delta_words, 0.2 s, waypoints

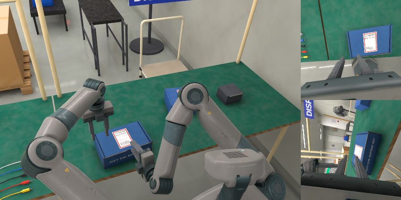R -36 909 768, -43 24 87, 11 97 -22, 30. L -189 878 805, 1 100 0, 90 -1 44, 50. Base. Camera 1077, 3 64 77, 100 -4 0

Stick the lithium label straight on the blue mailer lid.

R right 0 L left 8 up 3 near 4 tipaway 0 B500500500
